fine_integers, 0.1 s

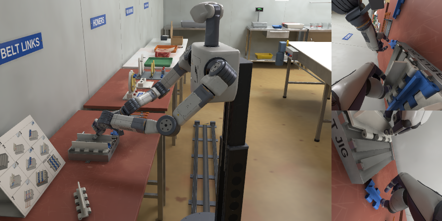R 551 -246 56, -1 -57 -82, 100 -2 1, 10, tips 14 29 125, 15 64 125, 6 44 74, -10 40 66, -21 39 59. L 664 -81 83, 57 -24 -79, 31 95 -7, 0, tips 15 -39 124, 16 -55 126, 7 -45 64, -10 -42 57, -22 -41 52. Base. Camera 610 1558 848, -19 -91 -36, -98 20 0
55083,-24569,5568,18986,18537,-5860,973,1442,2923,12469,1505,6417,12530,617,4375,7415,-1001,4000,6608,-2131,3934,5937,66387,-8069,8304,3567,24633,-2215,0,1508,-3878,12437,1609,-5535,12565,672,-4458,6407,-1038,-4193,5723,-2179,-4115,5204,0,0,0

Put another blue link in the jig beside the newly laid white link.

55080,-24584,3386,18990,18532,-5860,987,1458,2918,12467,1476,6458,12530,636,4369,7331,-1012,4061,6552,-2102,3932,5935,66382,-8081,7647,3525,24679,-2339,33,1588,-4592,12214,1716,-4798,12324,671,-4453,6388,-1056,-4214,5698,-2119,-4034,5259,-6,-12,1
